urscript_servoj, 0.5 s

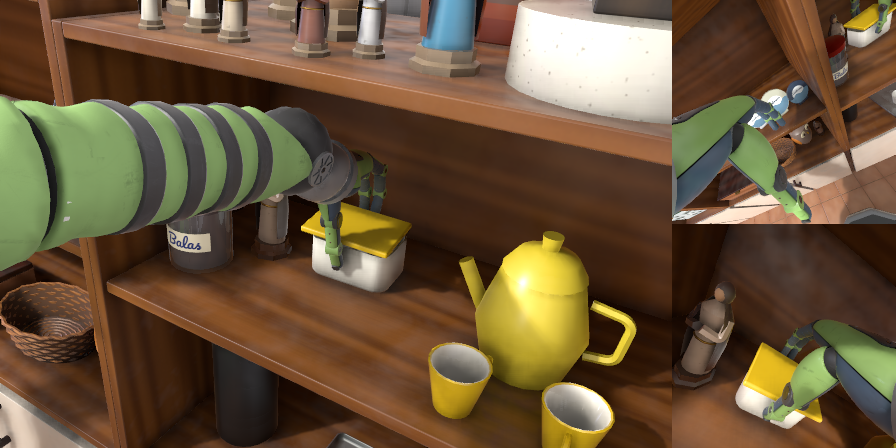R joints 13 14 8 88 -11 19 -13, 744 -382 61, 37 2 -93, 93 6 37, 83, tips 15 -3 147, 23 94 144, 6 95 144. L joints -47 6 6 101 -45 69 62, 441 -5 123, 0 0 -100, -100 0 0, 118, tips 15 27 141, 23 -110 144, 6 -110 144. Torso joints 377. Camera 165 -686 408, 77 44 -46, 52 -85 6
servoj([0.2222, 0.2378, 0.1310, 1.5334, -0.1894, 0.3312, -0.2294]) # right
rq_move(77) # right
set_thumb([0.015, -0.003, 0.147]) # right
set_index([0.023, 0.094, 0.144]) # right
set_middle([0.006, 0.095, 0.144]) # right
servoj([-0.8188, 0.1076, 0.1082, 1.7685, -0.7769, 1.2045, 1.0753]) # left
rq_move(0) # left
set_thumb([0.015, 0.027, 0.141]) # left
set_index([0.023, -0.110, 0.144]) # left
set_middle([0.006, -0.110, 0.144]) # left
set_torso([0.377])

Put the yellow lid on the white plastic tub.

servoj([0.1870, 0.2563, 0.0986, 1.5032, -0.2449, 0.3858, -0.2074]) # right
rq_move(100) # right
set_thumb([0.016, 0.003, 0.147]) # right
set_index([0.022, 0.088, 0.145]) # right
set_middle([0.006, 0.091, 0.144]) # right
